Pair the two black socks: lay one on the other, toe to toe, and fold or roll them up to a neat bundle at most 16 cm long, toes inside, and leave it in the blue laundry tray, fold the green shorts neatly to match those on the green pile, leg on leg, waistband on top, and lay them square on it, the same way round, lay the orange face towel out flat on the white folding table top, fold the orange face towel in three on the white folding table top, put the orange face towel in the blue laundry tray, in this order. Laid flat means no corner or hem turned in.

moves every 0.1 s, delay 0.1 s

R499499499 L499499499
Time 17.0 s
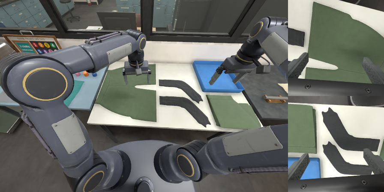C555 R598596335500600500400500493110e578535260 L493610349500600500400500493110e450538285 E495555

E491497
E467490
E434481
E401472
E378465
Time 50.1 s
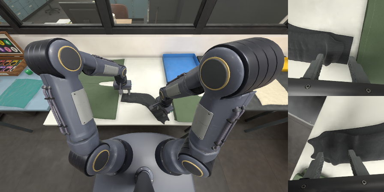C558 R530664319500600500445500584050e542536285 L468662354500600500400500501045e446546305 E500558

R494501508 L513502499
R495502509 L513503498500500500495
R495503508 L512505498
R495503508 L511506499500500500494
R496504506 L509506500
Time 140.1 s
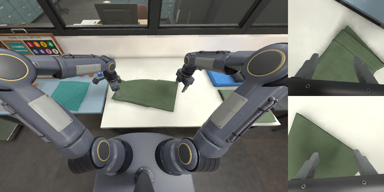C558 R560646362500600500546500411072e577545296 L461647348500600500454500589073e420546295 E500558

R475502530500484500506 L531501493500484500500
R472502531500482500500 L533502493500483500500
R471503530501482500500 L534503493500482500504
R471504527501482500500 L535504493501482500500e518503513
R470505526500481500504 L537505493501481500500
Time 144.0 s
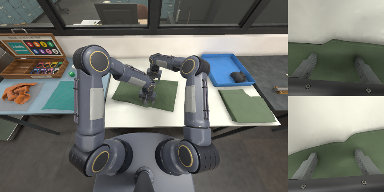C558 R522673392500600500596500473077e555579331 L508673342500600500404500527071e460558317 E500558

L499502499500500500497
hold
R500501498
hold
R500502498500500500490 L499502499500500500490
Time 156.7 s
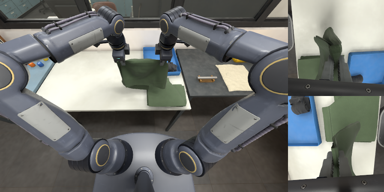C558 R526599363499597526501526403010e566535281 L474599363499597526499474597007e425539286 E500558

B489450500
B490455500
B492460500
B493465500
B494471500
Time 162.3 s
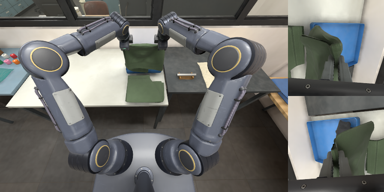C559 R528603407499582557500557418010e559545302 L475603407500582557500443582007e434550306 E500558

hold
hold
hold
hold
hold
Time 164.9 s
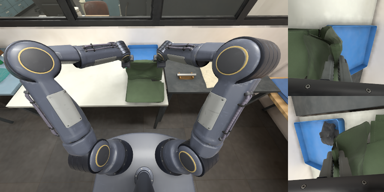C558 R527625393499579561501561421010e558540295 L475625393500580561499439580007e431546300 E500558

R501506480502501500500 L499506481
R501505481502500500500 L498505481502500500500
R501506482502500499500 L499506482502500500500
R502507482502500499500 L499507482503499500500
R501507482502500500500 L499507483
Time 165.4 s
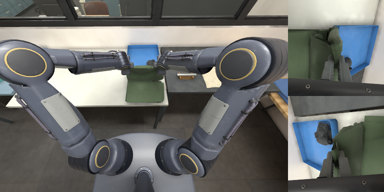C558 R527629384499577564501564423010e554537289 L475629384500577564500436577007e432542295 E500558

R501507483502500500500 L499507484502500500500
R501508485502501500500 L498508485502500500500
R501509485502501500500 L498508485502500500500
R502508486502500500500 L499507486502500501500
R502508486502500500500 L499508486502499501500
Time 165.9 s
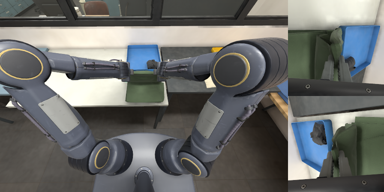C558 R527633377499574567501567426010e547535284 L475633376500574567500433574007e432541293 E500558

R502507488502501500500 L499507487502499500500
R501507488 L499507488502500500500
R501508488501500500500 L499507489502500500500
R502507490502500500500e507500503 L499507490
R502503494e505500503
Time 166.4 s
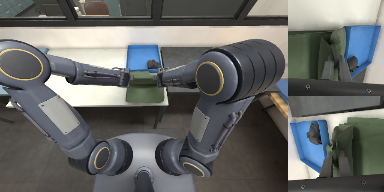C558 R528637371499572569501569428010e542535282 L475637371500572569500431572007e433540293 E500558

Re501500501
hold
hold
hold
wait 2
R501503496 L499503495501499500500
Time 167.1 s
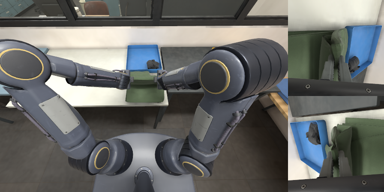C558 R528638370499572570500570428010e542534282 L475638370500572569500431572007e433540293 E500558

R501506492 L499506492502499500500
R502508490501500500500 L499508490502500501500
R501508490502500500500 L499509489
R501509489 L499510488501500500500
R501510488502500500500 L499510488502499500500
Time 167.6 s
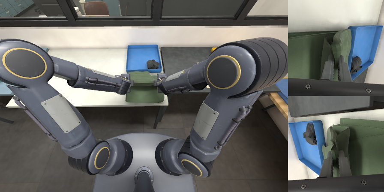C558 R528642366499571571501571429010e547535285 L475642365500571571500429571007e433541295 E500558

R500511487502500500500 L499511488502499500500
R501512487502500500500 L499512487502500500500
R501512487 L499512487502500500500
R501512487502501500500 L499512487502500500500
R501513487502501500500 L499513487502500501500
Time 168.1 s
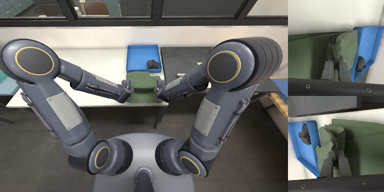C558 R528649359500568573501573432010e549538291 L475649359500568573500427568007e434544300 E500558

R501513487502500500500 L499513487502499500500
R501513488502500500500 L500513488503499500500
R501513488503500500500 L500513488
R501512488 L499512489502500500500
R501511488502500500500 L499512489502500500500
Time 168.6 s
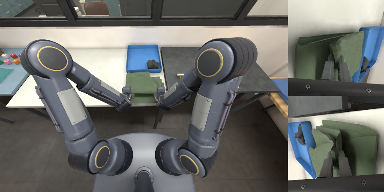C558 R527657353499565576501576435010e546542299 L475657353500565576499424565007e436550308 E500558

R501511490e490510513 L499512489
R501511491e491510512 L499511490501500501500
R501510491e493510511 L499509492
R501508492e494509510 L500508493
R501505494e496506507 L500505495
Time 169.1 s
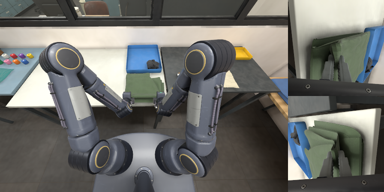C558 R528662349499564576501576436010e542547305 L475662349500564577500423564007e439556315 E500558

Re499503503
hold
hold
L499499499
R501499499501500500510 L499499499500500500510
R502499499501500500505 L500499499500500500507
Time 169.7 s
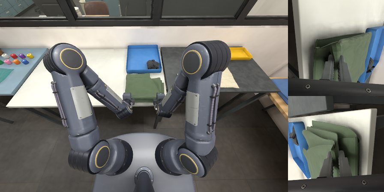C558 R527663349499564577501577436010e542548306 L475663349500564577500423564007e440556315 E500558

R502499499500501500520 L501499499500500500522
R502498499 L501498499
hold
hold
R500499500
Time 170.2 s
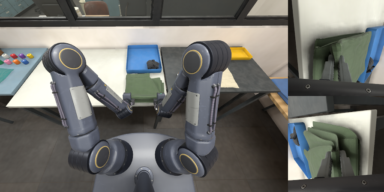C558 R528662349500564577500577436030e542548306 L475662349500565576500424565015e440556315 E500558

hold
hold
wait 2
R508499497 L491499497
R516499495 L481498495
R520498494 L477498494
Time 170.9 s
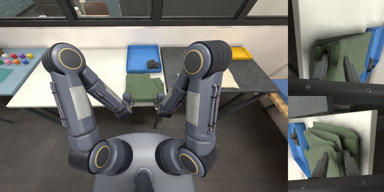C558 R531662348500564577500577436030e545548306 L472662348500565576500424565029e436555314 E500558

R521497495500500500503 L476497494500500500503
R520496496499500500500e519495493 L477497495
R520495498498500500506e521491487 L478495497498499500506
R519489499493500500500e529482471 L480489499493499500500
R518483499488500499504e532474454 L482482500488500500504
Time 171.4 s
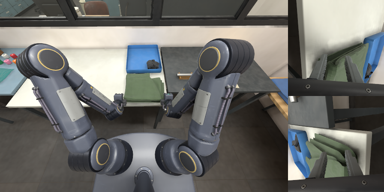C558 R541660347500566575500575434036e557543299 L461660346499567575500425567035e426549303 E500558

R515478500486500499500e522474447 L485477500486500500500
R513477501486500500500e505479450 L488476500486500500500
R509480501488500501504e491484463 L492479501489500500505
R505487500492501501500e481490478 L495486501492499499500e509488477
R503494500493502501500e470494488 L496491501494498499500
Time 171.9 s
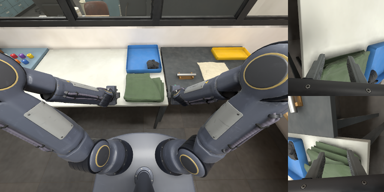C558 R548649348500582557500557418044e559533277 L453649347499582557499443582044e427536279 E500558

R504498498493502501500e450498493 L496493501495498499500
R504492501496502501500e435501491 L495492500495498499500
R504487504497502500500e438505491 L494492500495498499500
R505488503496503500505e448509495 L495492500494497499504
R509487502492505501500 L492489502491495499500
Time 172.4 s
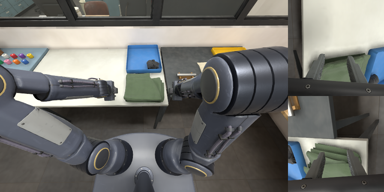C558 R550645349500587550496550413044e531534273 L451645348499587550495450586044e427535274 E500558

R511483504488506502509 L490484503488494498509
R513481505485507502500 L489481504485494497500
R513481506484508503504 L490480505484494497503
R512482506485507503500 L491482506485493497500
R510483506486506502503 L492483506487493497503
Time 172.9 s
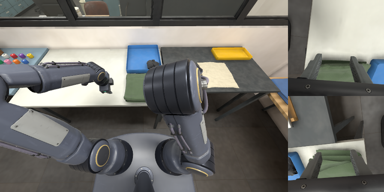C558 R556636352501596528484527405057e514543281 L446636351498596527483473595056e424536275 E500558

R509485506487506502500 L492484506488494498500
R508487506489506502500 L493486506489495498500
R506491504493504501500 L496491504492497498500
R503496501 L498496501
hold
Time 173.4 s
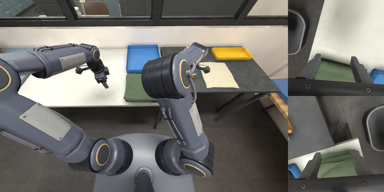C558 R560630355501600509474509404060e514547290 L442630354501600508474492596059e424538280 E500558

hold
hold
R500500500500500501500
R498502501501500502500
R495504504502501503500
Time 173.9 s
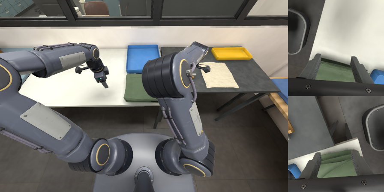C558 R559630355499600509474509404060e515547290 L442630354501600509474492596059e424538280 E500558

R492507507504502505500e507498503
R490510511505502507500e512496503
R487511514506503508500e514496504 L501499499
R484511517508505510500e515495505
R481511519509506512500e517494505
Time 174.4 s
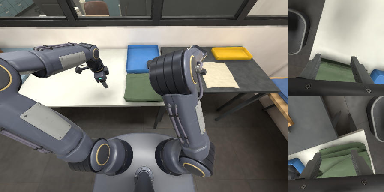C558 R554635361489598518469513406060e521545292 L442630354501600509474492596059e424538280 E500558

R479510520510508514500e521494505
R478507522511511515500e523494503
R477504523511513516500e525493503
R478501522510515516500e527493502
R480498522509518517500e529493501
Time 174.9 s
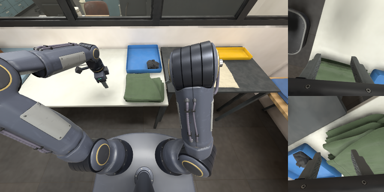C558 R542639373469587539447519417060e533541294 L442630354501600509474492596059e424538280 E500558

R483495519508521518500e530494499
R485492517507523518500e532494498
R489490513504524518500e533494496
R493488508501525518500e532494494
R495488502499526517500e532495491
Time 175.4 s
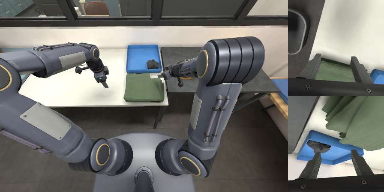C558 R534635383466569564412501453060e550538292 L442630354501600509474492596059e424538280 E500558

R497489495496526516500e532495488
R503491488493525514500e531496486
R514493485491523507500
R529494486491518495500e528498485
R542495490491509484500e521500488
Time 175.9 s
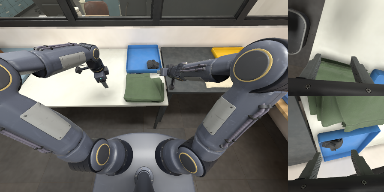C558 R539631378485572567401484495060e566536283 L442630354501600509474492596059e424538280 E500558

R545497491490501480500e515501493
R543497491488496479500e512501495
R539496489487493481500e510501497
R534496486486492484500
R530495483484490486500
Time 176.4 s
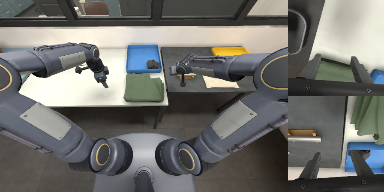C558 R559630373508585552402515490060e573536280 L442630354501600509474492596059e424538280 E500558

R524495481484488489500
R520494479484487492500
R515494479484487495500
R511493479485487497500
R508492480486487499500
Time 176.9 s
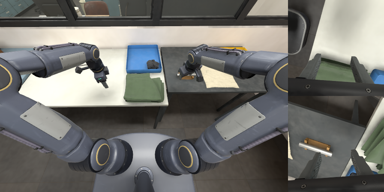C558 R570627363513595527410522463060e577537277 L442630354500600509474492596059e424538280 E500558

R505492481487487501500
R503492482488487502500
R502492483490488503500
R501491485492489503500
R500492487493490503500
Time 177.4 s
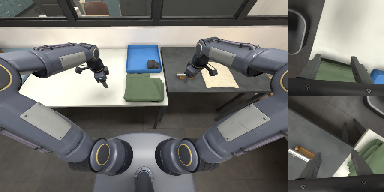C558 R572623354505600508421509439060e579537276 L442630354500600509474492596059e424538280 E500558

R499494490495492503500
R499495492496494502500
R500496494497496502500
R500497496498497501500
hold
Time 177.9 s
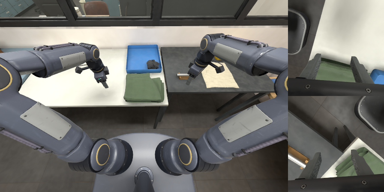C558 R572620349500600500429500429060e580537275 L442630354500600509474492596059e424538280 E500558

hold
hold
hold
B500503500
B500507500
B501512500
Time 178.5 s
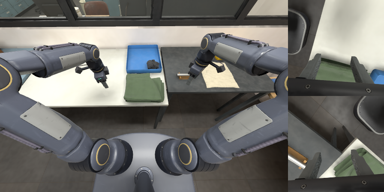C558 R572620349500600500430500429060e579537275 L442630354500600509474492596059e423538280 E500558

B501517500
B501521500
B501524500
B502528500
B502532500
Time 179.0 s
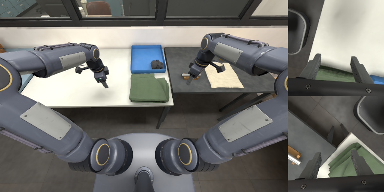C558 R572620349500600500430500429060e579537275 L442630354500600509474492596059e423538280 E500558

B502536500
B502540500
B502543500
B503547500
B503551500
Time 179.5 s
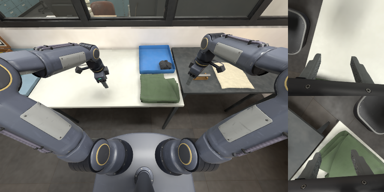C558 R572620349500600500430500429060e579537275 L442630354500600509474492596059e423538280 E500558

R498499499 B503553500
B503557500
B503560500
B503563500
B504563500
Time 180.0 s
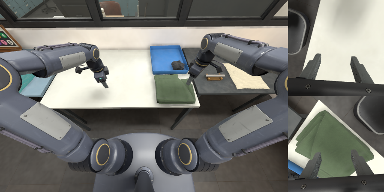C558 R572620349500600500430500429060e580537275 L442630354500600509474492596059e424538280 E500558

B504566499
B504568499
B504571500
B504573500
B504575500
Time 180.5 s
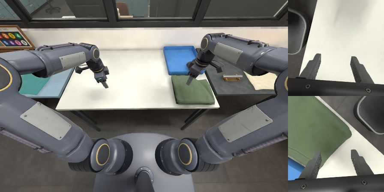C558 R572620349500600500430500429060e579537275 L442630354500600509474492596059e423538280 E500558

B504575500
B504574500
B504577500
B504575500
B504576500
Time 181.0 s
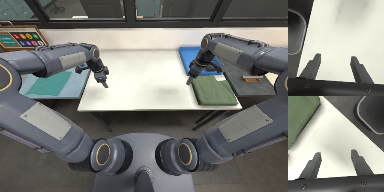C558 R572620349500600500430500429060e580537275 L442630354500600509474492596059e424538280 E500558

B504575500
B505577500
B505575500
B504575500
B504572500
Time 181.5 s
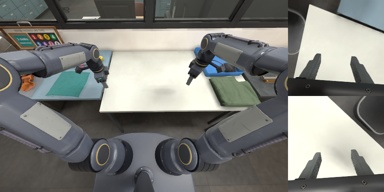C558 R572620349500600500430500429060e580537275 L442630354501600509474492596059e424538280 E500558

B504573499
B504571499
B504569500
B504566500
B503565500
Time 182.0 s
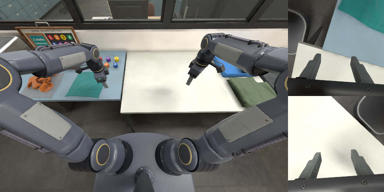C558 R572620349500600500430500429060e583537275 L442630354501600509474492596059e427538280 E500558

B503561500
B503559500
B503555500
B503554500
B503551500
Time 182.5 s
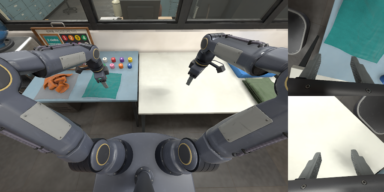C558 R572620349500600500430500429060e580537275 L442630354500600509474492596059e423538280 E500558

B503547500
B502543500
B502540500
B502535500
B502531500
